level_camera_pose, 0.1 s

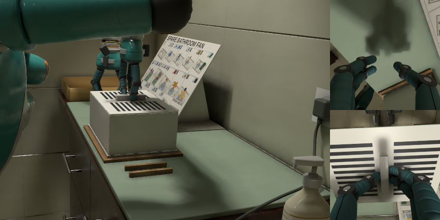R -79 218 991, 1 100 1, -37 -1 93, 13, tips 0 -16 144, 12 14 146, -12 14 146. L -170 277 1231, 0 100 0, 97 0 -24, 33, tips 0 26 146, 12 -25 147, -12 -25 147. Base. Camera 362, 1 25 97, 100 -6 0
R480555498501600501463499593013t500500500i500500500m500500500 L458569558500600500597500476033t500500500i500500500m500500500 B500500500

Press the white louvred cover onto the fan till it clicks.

R480555498501600501463499593017t500497500i500503500m500503500 L458569558500600500597500476034
